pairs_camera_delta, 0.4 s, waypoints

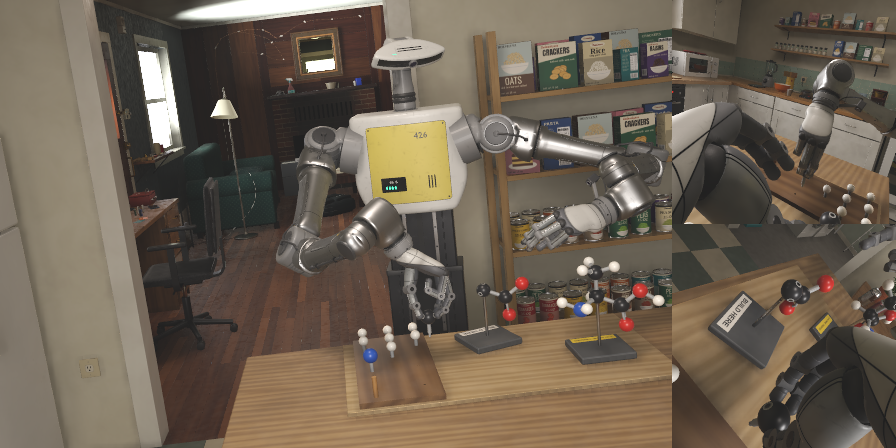R 198 189 1626, 5 100 2, 97 -5 24, 23, tips 15 31 134, 26 71 135, 7 69 135, -11 46 60. L 440 44 1667, -65 61 45, 62 8 78, 47, tips 13 -19 134, 25 -82 135, 7 -83 135, -11 -44 71. Base. Camera 648, -12 -97 -19

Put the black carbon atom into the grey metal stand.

R: position x=+60 y=-62 z=+36 rotation rx=-0.4 ry=-6.3 rz=-1.6 grip=-16 thumb thumb_x=+0 thumb_y=+13 thumb_z=-3 index index_x=-1 index_y=-8 index_z=-2 middle middle_x=+0 middle_y=-4 middle_z=-1 ring ring_x=+0 ring_y=+0 ring_z=+1 | L: position x=+0 y=+0 z=+0 grip=-1 thumb thumb_x=+0 thumb_y=+1 thumb_z=-1 index index_x=+0 index_y=+0 index_z=+0 middle middle_x=+0 middle_y=+0 middle_z=+0 ring ring_x=+0 ring_y=+0 ring_z=-1 | base forward=+0 left=+0 turn_left=+0.0
